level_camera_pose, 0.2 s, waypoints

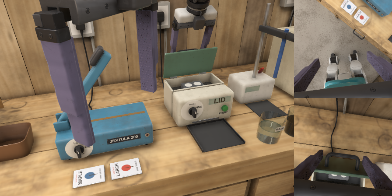R 139 279 813, -7 94 34, 98 0 22, 107. L -42 156 256, 0 100 0, 53 0 85, 128. Camera 482, -3 50 87, 100 5 0
R535570453493594534598500522107 L489539314500600500553500585128

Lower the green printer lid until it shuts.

R535570453493594534598500522079
